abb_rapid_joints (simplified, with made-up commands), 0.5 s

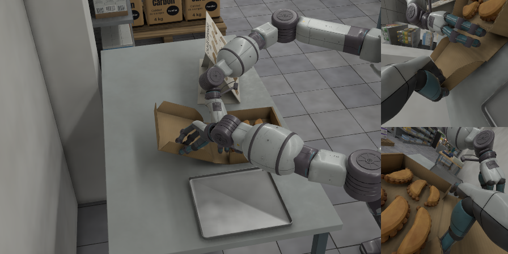R joints 131 44 -106 80 140 -52 -68, 833 -140 15, 1 18 -98, 11 98 18, 119, tips 22 -45 130, 30 160 131, 5 160 132. L joints 124 28 -88 74 99 -31 -68, 1004 -24 101, 71 -11 -70, 6 99 -9, 0, tips 21 -48 153, 29 -66 153, 5 -67 154. Torso joints 288. Base. Camera 1153 1310 1195, -11 -79 -60, -98 17 -5
T_ROB_R: MoveAbsJ [130.5,44.0,-105.5,80.5,140.0,-52.2,-68.0], v10, fine, tool0;
T_ROB_R: g_MoveTo 119.0;
T_ROB_R: Set_thumb [22.0,-44.8,129.7];
T_ROB_R: Set_index [30.3,159.8,130.7];
T_ROB_R: Set_middle [5.4,160.1,131.6];
T_ROB_L: MoveAbsJ [123.8,28.1,-88.3,73.8,99.5,-31.2,-68.3], v10, fine, tool0;
T_ROB_L: g_MoveTo 0.0;
T_ROB_L: Set_thumb [21.2,-47.5,152.9];
T_ROB_L: Set_index [29.5,-66.0,153.5];
T_ROB_L: Set_middle [5.3,-67.1,153.6];
Set_torso [288.0];
Set_base [0.0,0.0,0.0];

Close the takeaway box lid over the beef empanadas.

T_ROB_R: MoveAbsJ [129.4,44.3,-104.7,80.3,141.1,-51.8,-69.3], v10, fine, tool0;
T_ROB_R: Set_thumb [22.6,-42.0,131.6];
T_ROB_R: Set_index [30.0,160.3,130.5];
T_ROB_R: Set_middle [5.5,160.1,131.5];
T_ROB_L: MoveAbsJ [130.6,31.6,-92.0,83.1,92.9,-33.4,-56.7], v150, fine, tool0;
T_ROB_L: g_MoveTo 0.3;
T_ROB_L: Set_thumb [22.7,-59.2,149.4];
T_ROB_L: Set_index [29.0,-60.4,151.9];
T_ROB_L: Set_middle [5.7,-64.3,152.8];
